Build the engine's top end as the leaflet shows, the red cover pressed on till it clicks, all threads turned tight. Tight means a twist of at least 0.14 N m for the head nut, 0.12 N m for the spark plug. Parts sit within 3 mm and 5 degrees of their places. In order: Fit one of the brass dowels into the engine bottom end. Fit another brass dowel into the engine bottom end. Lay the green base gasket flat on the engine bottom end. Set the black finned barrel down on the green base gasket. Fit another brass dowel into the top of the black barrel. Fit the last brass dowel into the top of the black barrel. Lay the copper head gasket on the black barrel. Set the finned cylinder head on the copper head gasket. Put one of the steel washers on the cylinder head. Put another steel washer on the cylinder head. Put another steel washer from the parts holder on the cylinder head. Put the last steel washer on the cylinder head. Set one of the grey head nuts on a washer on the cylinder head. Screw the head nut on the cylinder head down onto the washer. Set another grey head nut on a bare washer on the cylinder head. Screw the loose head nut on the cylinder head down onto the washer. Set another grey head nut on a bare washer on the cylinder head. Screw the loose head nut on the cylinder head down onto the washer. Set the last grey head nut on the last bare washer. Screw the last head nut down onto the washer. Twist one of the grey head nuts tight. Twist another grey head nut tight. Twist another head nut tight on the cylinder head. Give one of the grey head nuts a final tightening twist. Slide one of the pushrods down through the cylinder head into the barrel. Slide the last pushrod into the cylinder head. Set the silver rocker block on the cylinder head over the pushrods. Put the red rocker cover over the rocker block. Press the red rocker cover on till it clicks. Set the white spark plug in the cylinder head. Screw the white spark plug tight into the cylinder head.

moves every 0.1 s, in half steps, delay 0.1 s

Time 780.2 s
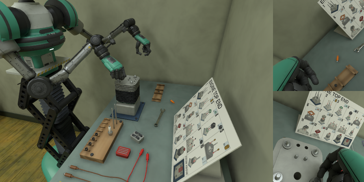C530 R473593439504599509582502442003t518533606i519558608m507545565r490542558l478541552e389584405 L509578502500600500410500544010t518471606i517436608m506457574r490460566l478461559e424568554

R500502500
hold
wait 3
Ri500497499
hold
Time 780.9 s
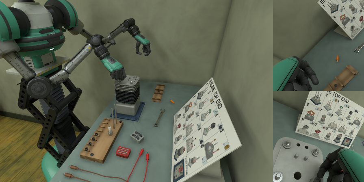C530 R473593439504599509582502442003t518534606i519558608m507545565r490542558l478541552e389584405 L509578502500600500410500544010t518471606i517436608m506457574r490460566l478461559e424568554

hold
R500500500
R500502500500500498500
hold
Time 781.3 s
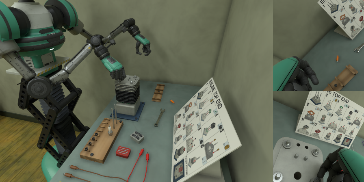C530 R473593439504599509582502442003t517534606i518558608m507545565r490542558l478541552e389584405 L509578502500600500410500544010t518471606i517436608m506457574r490460566l478461559e424568554

hold
hold
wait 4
R498490498
R496480496
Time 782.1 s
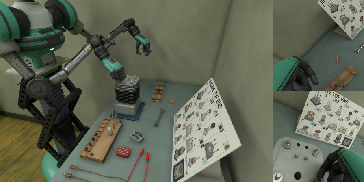C530 R473593439505599509582501442003t517534606i518558608m507545565r490542558l478541552e389584405 L509578502500600500410500544010t518471606i517436608m506457574r490460566l478461559e424568554

R493480491
R491490487
R493496491
hold
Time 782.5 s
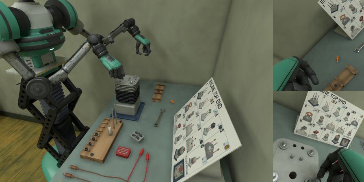C530 R472590438505599509582501442003t518534606i518559608m507545565r490542558l478541552e389584404 L509578502500600500410500544010t518471606i517436608m506457574r490460566l478461559e424568554

hold
hold
R503502506502500500500
R507502511506500497500
R507506511506500495500
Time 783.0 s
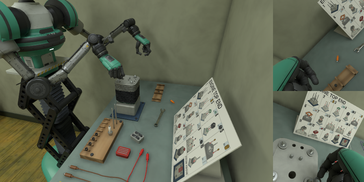C530 R472590438505599510582501442003t518534606i518559608m507545565r490542558l478541552e389584404 L509578502500600500410500544010t518471606i517436608m506457574r490460566l478461559e424568554

R505506510
R501506506502500498500
R500504502
hold
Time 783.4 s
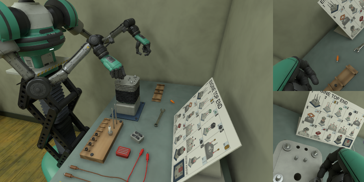C530 R473592440507599512582501442003t518534606i518559608m507545565r490542558l478541552e388584405 L509578502500600500410500544010t518471606i517436608m506457574r490460566l478461559e424568554

R500502498
R500502498
R502502498
R502502498
